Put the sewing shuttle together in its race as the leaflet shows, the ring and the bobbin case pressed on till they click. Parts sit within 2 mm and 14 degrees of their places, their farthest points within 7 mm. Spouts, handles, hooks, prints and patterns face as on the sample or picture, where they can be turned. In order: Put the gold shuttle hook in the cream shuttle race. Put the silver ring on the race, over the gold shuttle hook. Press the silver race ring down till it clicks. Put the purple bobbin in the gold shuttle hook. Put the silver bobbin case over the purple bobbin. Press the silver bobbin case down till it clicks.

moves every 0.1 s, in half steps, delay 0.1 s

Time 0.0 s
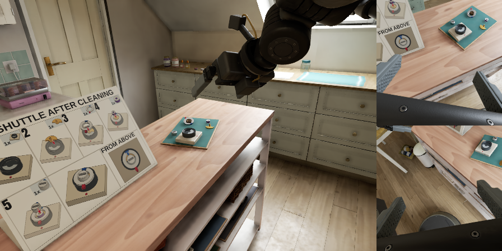C525 R603511458437565458457515589110e682491533 L518541386459564565590520538110e555472283

hold
B501500504
B504500514
B507500529
L496502497e507486505 B511500543
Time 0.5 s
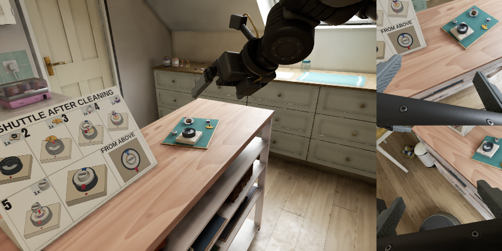C525 R601511457438565457454515588110e679491533 L518541383457563564589520540110e556472282

R494500497 Le511480508 B514501554
B516501563
L500500498e507486507 B517501568
R500500498 Le507486507 B518501572
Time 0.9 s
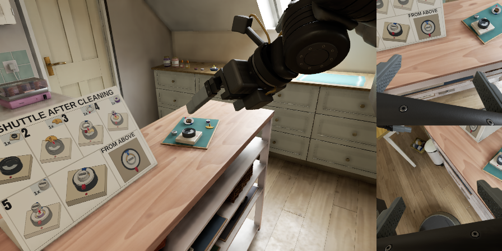C525 R583511449446565447440515579110e650491537 L514541361447564556581520555110e570470271

B518501573
B518501569
B517501564
B514501557
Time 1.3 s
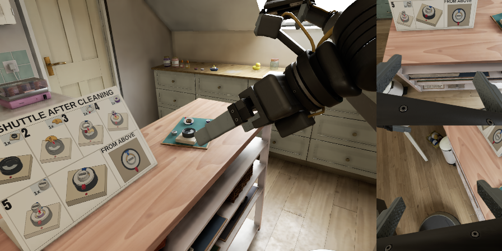C525 R564511434459565436425515564110e610491535 L516541333436564543567520571110e590468259

B511501545
Le497510493 B508501532
R504498503 L502498502e496516489 B505500518
R503500505 L499498504e495516491
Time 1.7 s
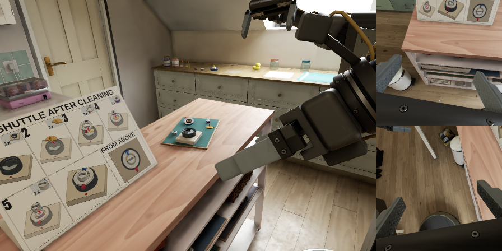C525 R554511423468565432417515554110e584491528 L519541317431563535558520579110e604469252

Le494522487
hold
hold
L500502500
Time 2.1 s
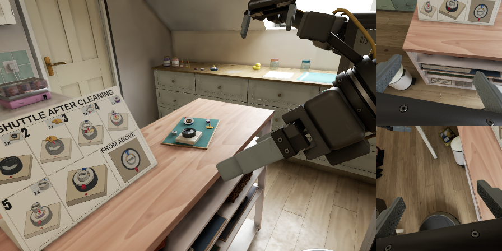C525 R554511424468565431417515554110e583491528 L519541318431563534558520579110e604472249

hold
hold
hold
hold
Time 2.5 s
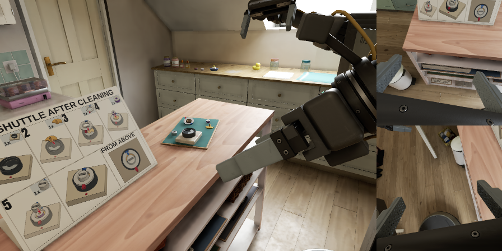C525 R554511424468565431417515554110e583491528 L519541318431564534558520579110e604472249

hold
R497508508
R491520519502498500460
R482538538502498500460
R474550551504496501460
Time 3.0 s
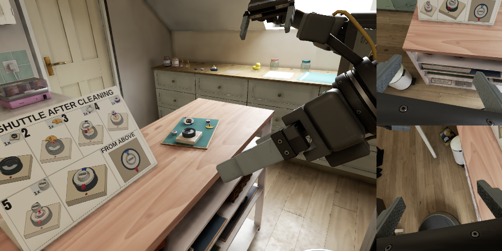C525 R554513425468566432417515553110e583493529 L519541318431563534558520579110e604472249

R468564564504494501460
R465572570506492501460
R465578572506492501460
R465578572508492501472
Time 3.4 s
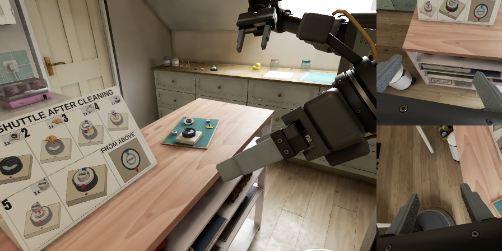C525 R548525437470567432414513550056e589504537 L519541318431564534558520579110e604472249

R467578572508492501500
R465578570508492501500
R466580568508492501500
R465582570508492501500
